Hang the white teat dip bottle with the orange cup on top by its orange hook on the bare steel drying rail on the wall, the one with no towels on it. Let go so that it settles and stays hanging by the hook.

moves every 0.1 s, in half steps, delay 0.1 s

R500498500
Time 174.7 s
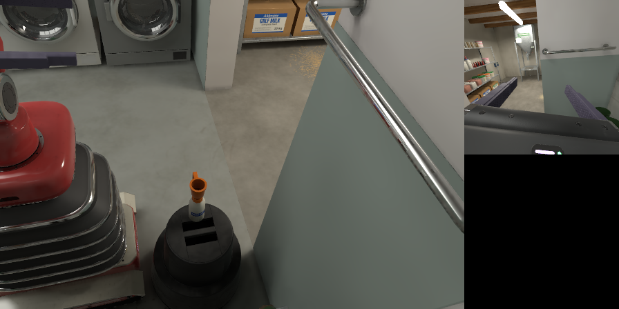C550 R439589391594511531528522407128

R498514492498498503500
R496540479494494506500
R491568464491490511500
R488586454489488515500
R485598447486486515500
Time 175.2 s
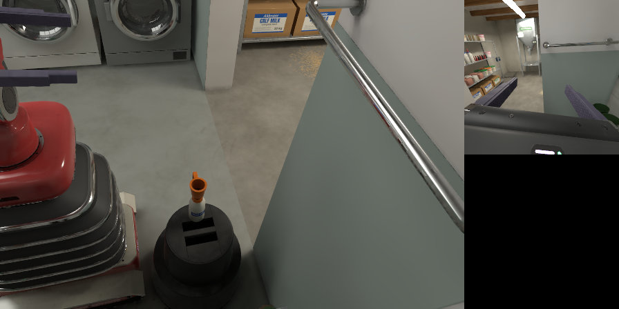C550 R437599386592518535531520407128

R483604446486484515500
R483608449486482515500
R484610452486482515500
R489614459486482515500
R496616467487480514500
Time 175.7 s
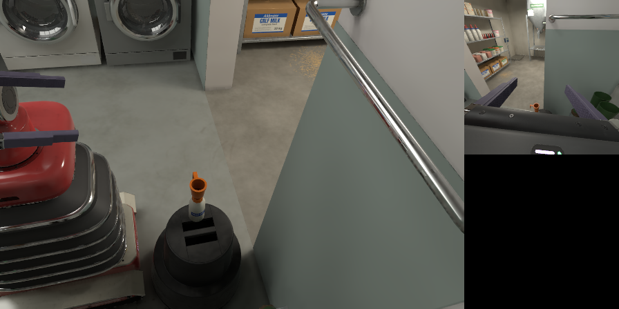C550 R434626373583532545543514411128

R506618478487480514500
R518618485485480514500
R528616495483480513500
R537612503484480512500
R543610509485482510500
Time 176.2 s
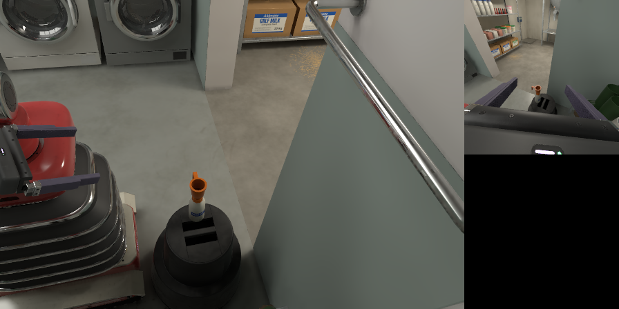C550 R438656369570546554557508418128

R549606515488482509500
R551604520489484507500
R553602524490484506500
R553600528493484505500
R554598531493484505500
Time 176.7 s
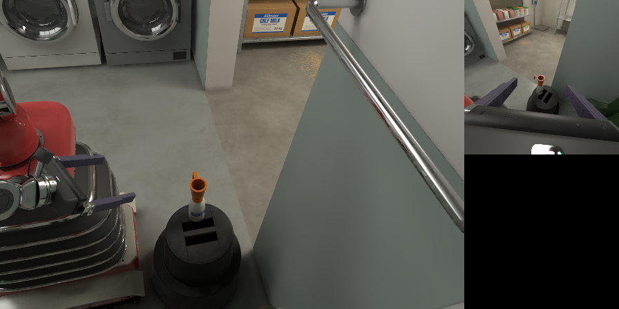C550 R450683374558556560569505428128

R554596534494484503500
R555596537496484502500
R555596537497484501500
R555594537498486499500
R555594537498488499500
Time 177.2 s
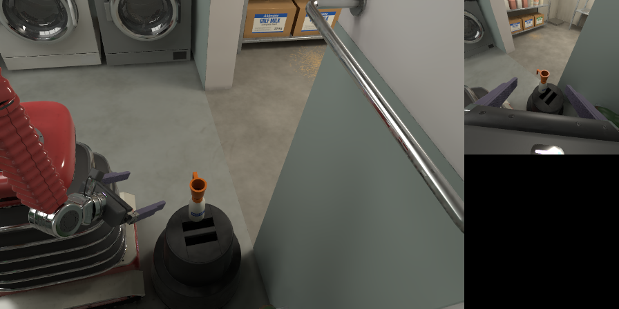C550 R464709383547559566579504439128

R556594539498488499500
R555594541499488497500
R555594541499488497500
R555594541502488497500
R554592543502490497500
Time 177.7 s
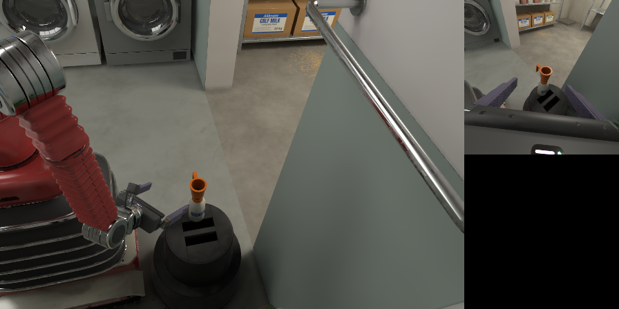C550 R477734394539559571586503450128

R552590542500490496500
R550588541500490496500
R545578538500492496500
R537564531500494496500
R524540519500498496500
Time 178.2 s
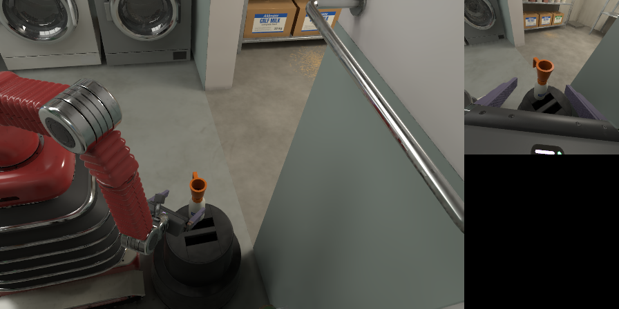C550 R489756405534557575591501458128

R512518507
hold
hold
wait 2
R498496499
R498494499
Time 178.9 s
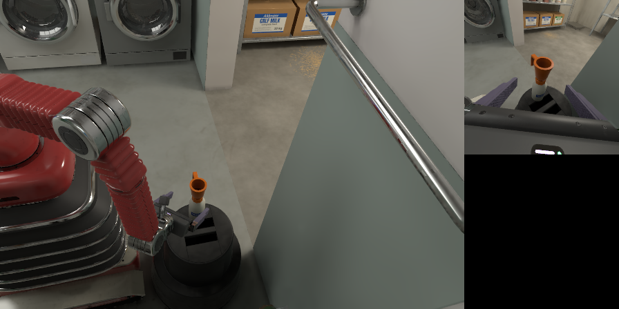C550 R492760407534556575591500459128

hold
R500496500
hold
hold
R503528506496500502500
R505562515494500503500
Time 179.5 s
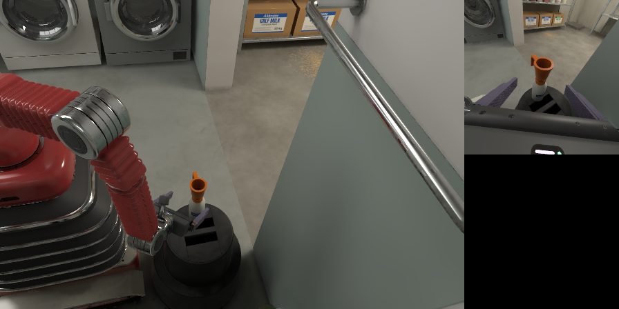C550 R491759406534556575591500458128

R511588529487500506500
R517596542484502507493
R523596555484502507500
R526592559488502505500
R527578557492502502493
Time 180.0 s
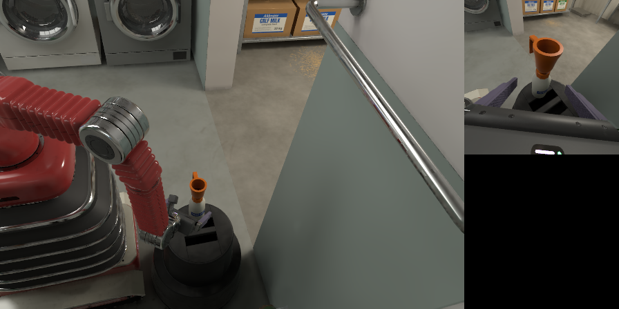C550 R495780415532564570591501458125

R525564552497502501493
R523548544500502500493
R518534533500500500493
R510518519498500499493
R503504506499500497493
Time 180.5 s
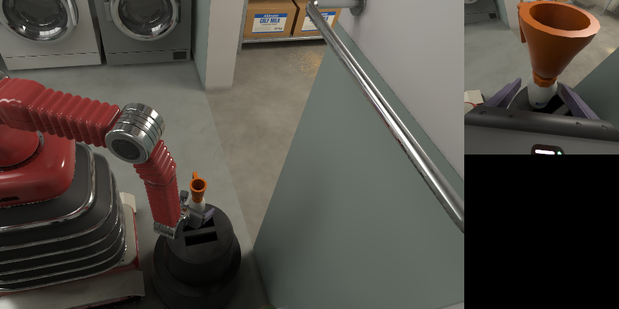C550 R501796427531567568591501458107

hold
R501496498500500500493
R500498500
R500498500500500500493
hold
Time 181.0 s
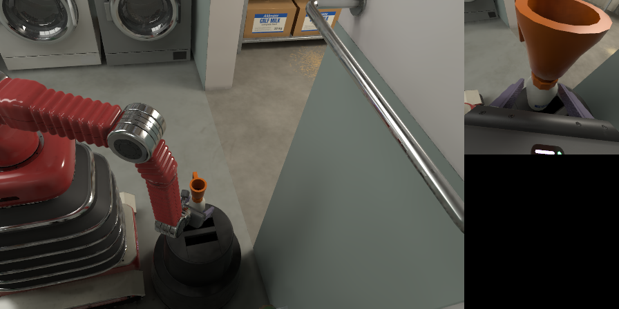C550 R501797428531567567591500458093

R498498499500500500493
hold
R500496500500500500493
hold
R500498500500500500493
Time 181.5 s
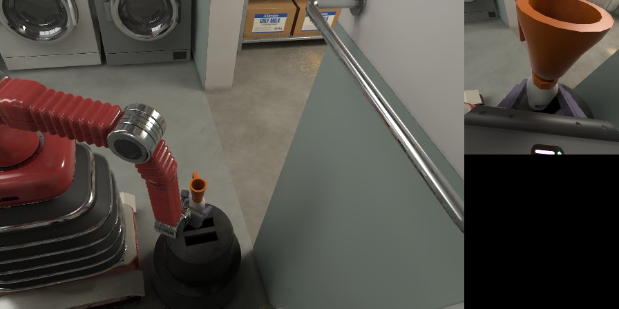C550 R501797428531567567591500458072

hold
R500498500500500500493
hold
R500496500500500500493
hold
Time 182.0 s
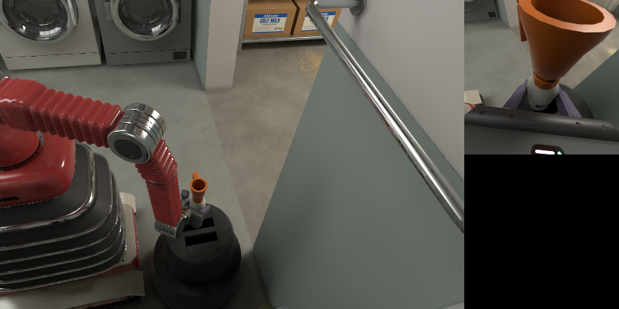C550 R501797428531567567591500458062

R500494500500500500493
R500480500
R500462500
R498444499
R498436499
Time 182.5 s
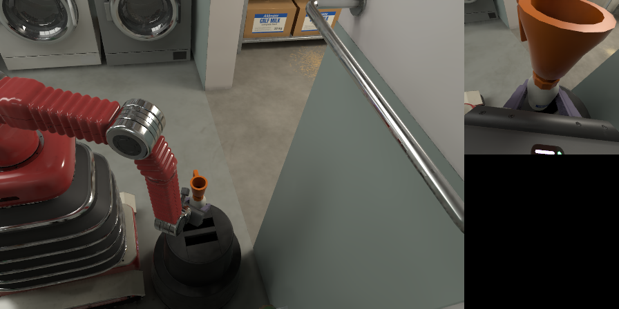C550 R501792428531567567591500458061

R498440499
R499452502
R499474502
R500488500
hold
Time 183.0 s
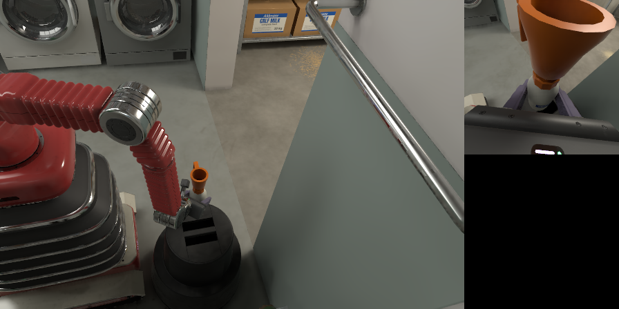C550 R501782428531567567591500458061

hold
R507470495500508500500
R517438491500516500500
R525408485499522502500
R529396482501526503500
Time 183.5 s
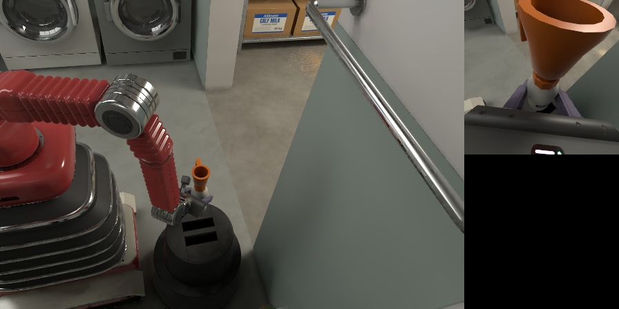C550 R503774427536567565587500451061

R534386478502528501500
R535384476500530500500
R533382475500530500500
R532382477500532500500
R533382475500532500500
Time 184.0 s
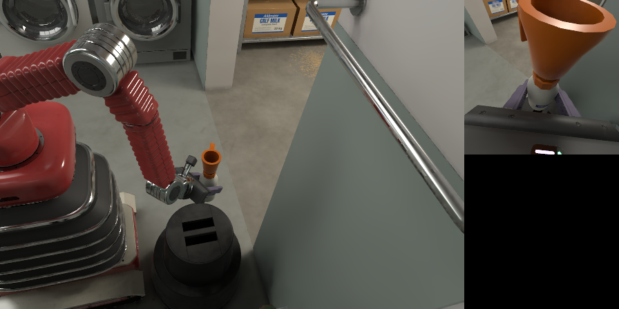C550 R512746421550568554572501431061

R533382475498532499500
R531382474498532499500
R529382473498534499500
R528382472498534499500
R526382471499534497500
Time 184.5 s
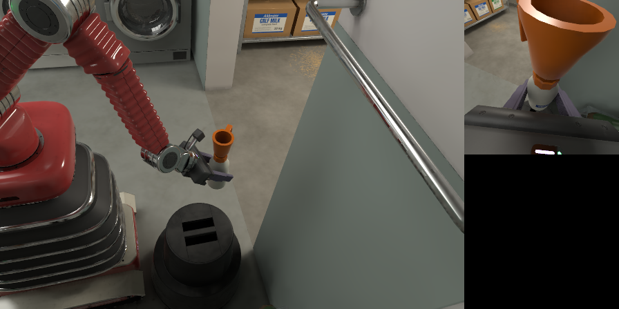C550 R520717415564568536549500413061

R524382470499534497500
R523380472499534497500
R523378472499534497500
R522378471499534497500
R520380470499532497500
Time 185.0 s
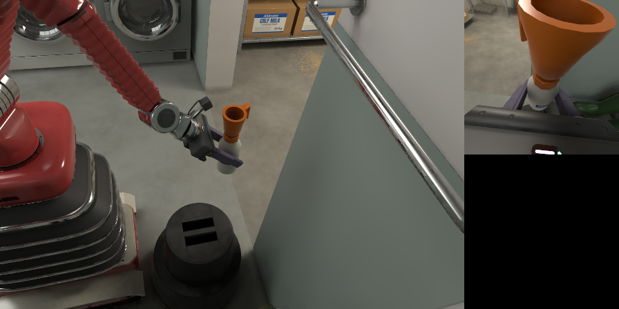C550 R526688408573567516522499402061

R518378469500532496500
R515378470500530496500
R515378470500530496500
R515378470501530494500
R515376470504528493500
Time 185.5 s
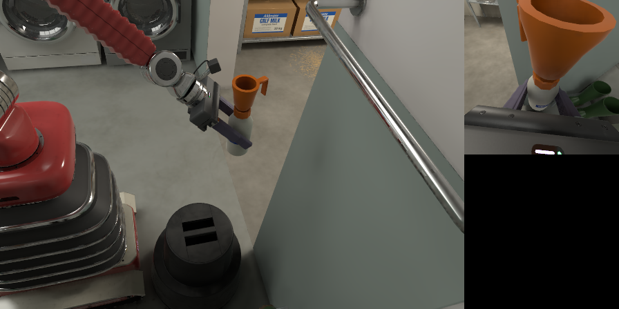C550 R530659400577564496495499400061

R514374469504526493500
R514374469505526491500
R515376470504524489500
R514376471505524487500
R516380472507522488500
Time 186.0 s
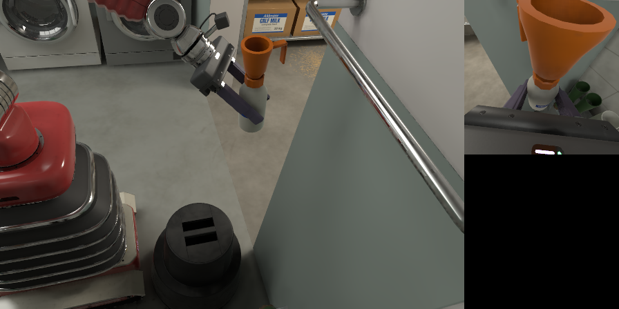C550 R533629393579559481473505404061

R515386474508520486500
R515404479507516488500
R512424484504512489500
R508454491501508494500
hold
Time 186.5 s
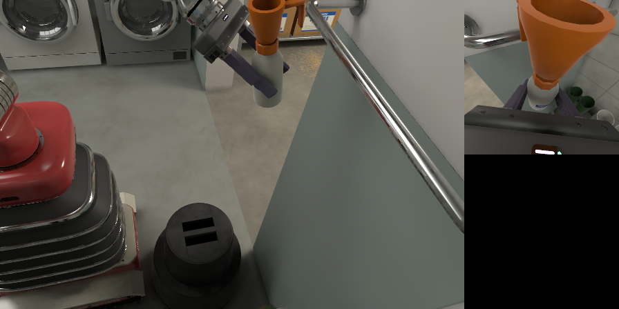C550 R537605388581553473461514409061

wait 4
R499498502
hold
hold
hold
R524494507503500495500
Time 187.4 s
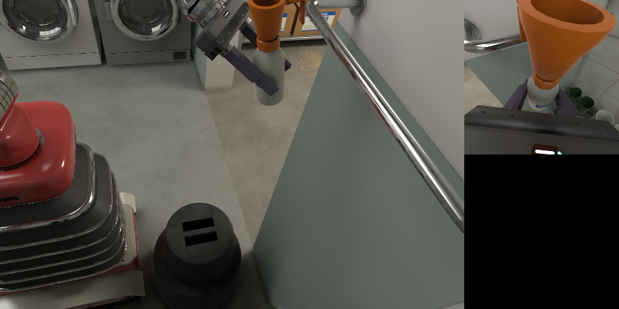C550 R537605388581552472460514409061

R549490515503498490500
R570492520505498487500
R571490521505500484500
R568500519505500484500
R557510517505500484500
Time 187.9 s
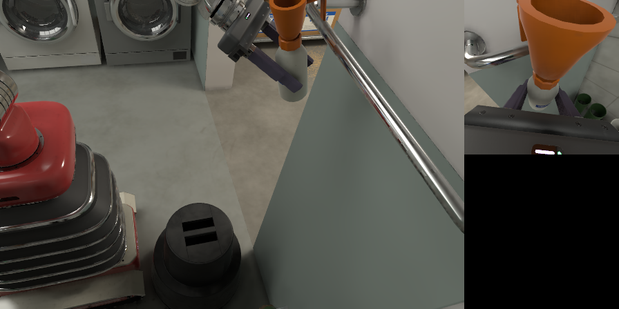C550 R551604392585546474462521410061

R544520512504498486500
R532528509503498488500
R521530508502500489500
R518528506502500492500
R513524505501500494500
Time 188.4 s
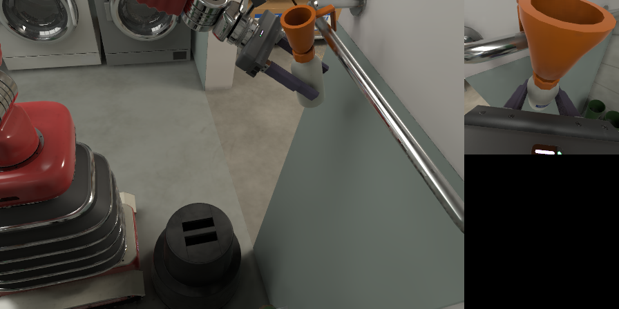C550 R560610395590537476465527410061

R512522503502500497500
R506510501
R502502501
hold
hold
hold
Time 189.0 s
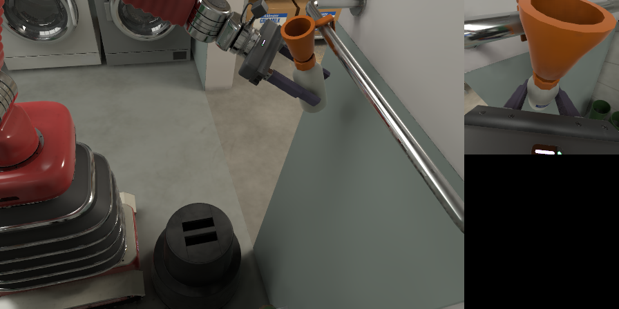C550 R562614395590535476465529411061

R500498500500500500529
hold
hold
hold
hold
hold
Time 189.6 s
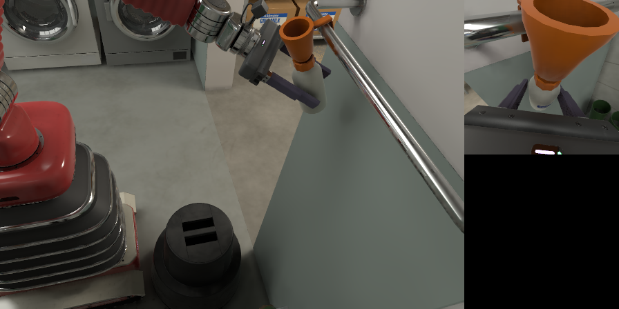C550 R562614395591535476465529411078

hold
hold
R490494501500500500538
R476490505
R456480512
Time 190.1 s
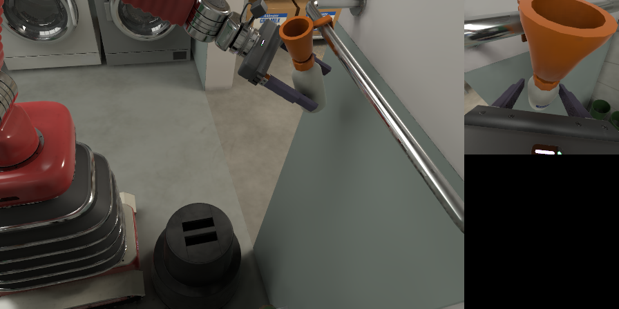C550 R561614396590535476465529411090

R440474516
R424468519
R415466522
R411464522
R413466523500500500500
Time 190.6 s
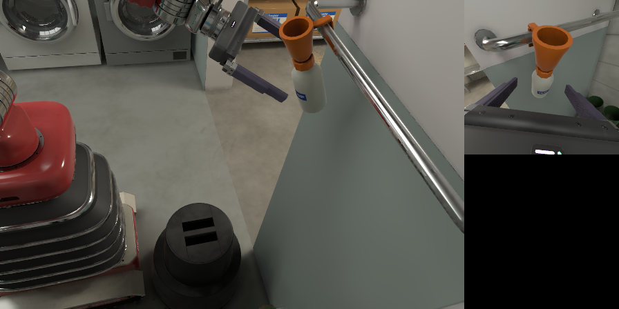C550 R544607400591535476465529411128

R423470520
R436476518
R457482510
R479490504
hold
